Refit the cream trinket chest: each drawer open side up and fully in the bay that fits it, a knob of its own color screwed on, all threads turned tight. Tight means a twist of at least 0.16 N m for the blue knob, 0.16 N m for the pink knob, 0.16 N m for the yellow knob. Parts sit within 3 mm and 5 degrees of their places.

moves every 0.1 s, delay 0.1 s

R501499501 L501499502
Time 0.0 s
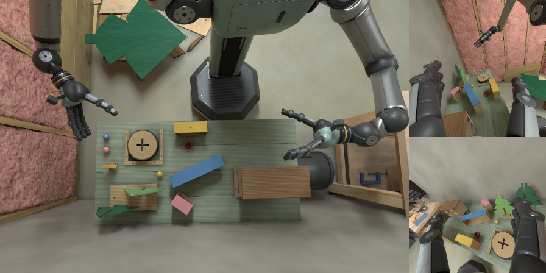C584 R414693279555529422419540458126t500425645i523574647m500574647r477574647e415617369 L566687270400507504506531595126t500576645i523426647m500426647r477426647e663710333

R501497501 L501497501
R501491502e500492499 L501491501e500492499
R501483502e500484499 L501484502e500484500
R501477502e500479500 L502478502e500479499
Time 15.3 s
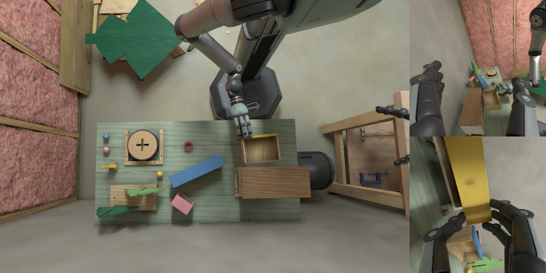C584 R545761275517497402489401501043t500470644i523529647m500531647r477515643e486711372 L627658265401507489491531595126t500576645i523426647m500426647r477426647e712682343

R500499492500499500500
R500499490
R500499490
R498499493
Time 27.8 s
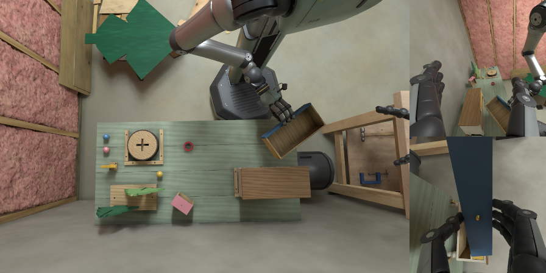C584 R587752291549509414504400492049t500466644i523533646m500533646r477533646e485713363 L627658265401507489491531595126t500576645i523426647m500426647r477426647e712682343

R496473487495528498500
R496478486495528498500
R497485487494525498500
R498495489495519499500e551509517
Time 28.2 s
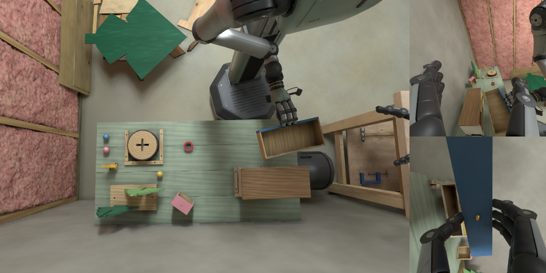C584 R585743286517503401499400497049t500466644i523533646m500533646r477533646e502719373 L627658265401507489491531595126t500576645i523426647m500426647r477426647e712682343

R499502491496512500500e537504512
Re518501506
hold
R498500501
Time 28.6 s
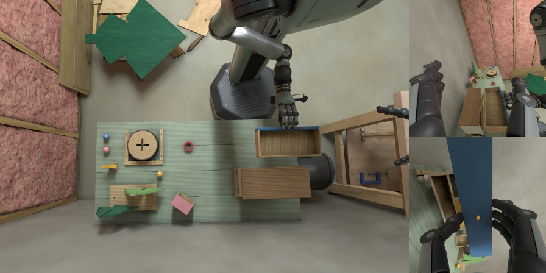C584 R585744283502499400499400501049t500466644i523533646m500533646r477533646e518721379 L627658265401507489491531595126t500576645i523426647m500426647r477426647e712682343

hold
R499501501
R496508500
R491518498
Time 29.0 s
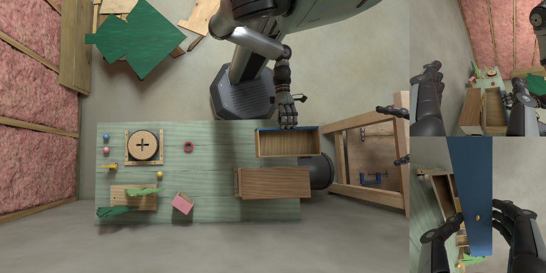C584 R584745282502499400499400501049t500466644i523533646m500533646r477533646e518721379 L627658265401507489491531595126t500576645i523426647m500426647r477426647e712682343

R487531497499499500500
R484539496500498500500
R482543496500498500500
R482543495500498499500
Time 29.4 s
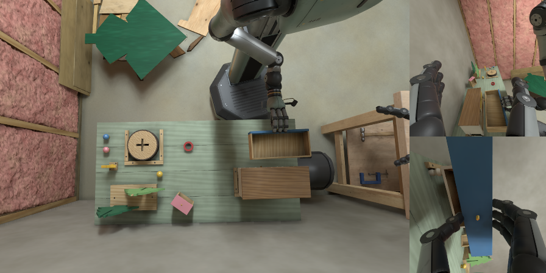C584 R578761281504498400499400502049t500466644i523533646m500533646r477533646e518722377 L627658265401507489491531595126t500576645i523426647m500426647r477426647e712682343

R484539494
R486532491500499500500
R492520488
R496508486
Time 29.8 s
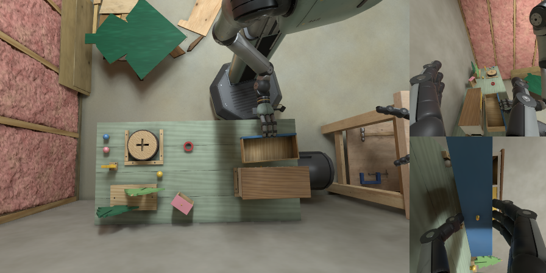C584 R573776277506498400499400502049t500466644i523533646m500533646r477533646e522723373 L627658265401507489491531595126t500576645i523426647m500426647r477426647e712682343

R499501487
R499499490
R496499492
R494499494e495501493
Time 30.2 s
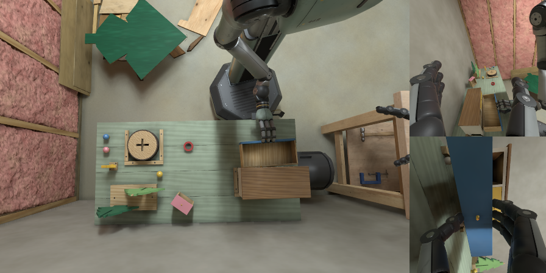C584 R573776272506499400499400501049t500466644i523533646m500533646r477533646e523724371 L627658265401507489491531595126t500576645i523426647m500426647r477426647e712682343

R496499495500501500500e498501493
R499499495500502500500
R502498495500502500500
R503498496500502500500
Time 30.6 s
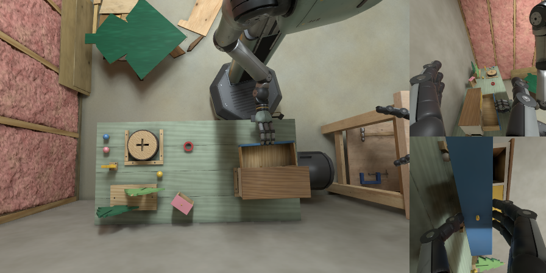C584 R572776269504499400499400501049t500466644i523533646m500533646r477533646e523725368 L627658265401507489491531595126t500576645i523426647m500426647r477426647e712682343

R502499498
R500500500499501500500
R499499501
hold
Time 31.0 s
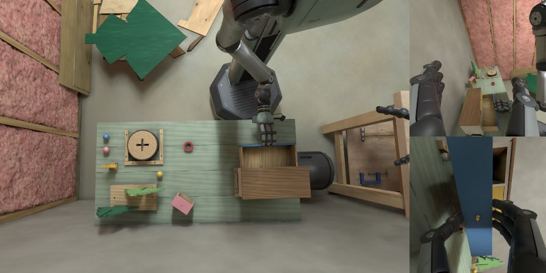C584 R573776269503499400499400501049t500466644i523533646m500533646r477533646e525725368 L627658265401507489491531595126t500576645i523426647m500426647r477426647e712682343

hold
hold
hold
R498499501
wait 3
